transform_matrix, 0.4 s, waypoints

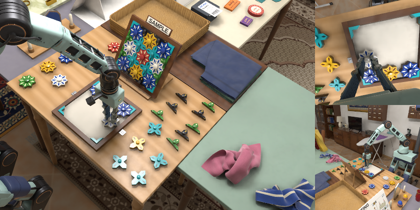R 475 -274 44, 0 0 -100, -9 100 0, 21. Base. Camera -37 -828 1142, 50 33 -80, 65 -75 9
matrix: -0.996 -0.088 0.004 0.475 -0.088 0.996 -0.002 -0.274 -0.004 -0.003 -1.000 0.044; gripper: 0.021
base: 0.000 0.000 0.000

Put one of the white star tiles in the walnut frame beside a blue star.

matrix: -0.996 -0.088 0.005 0.475 -0.088 0.996 -0.003 -0.274 -0.004 -0.003 -1.000 0.043; gripper: 0.036
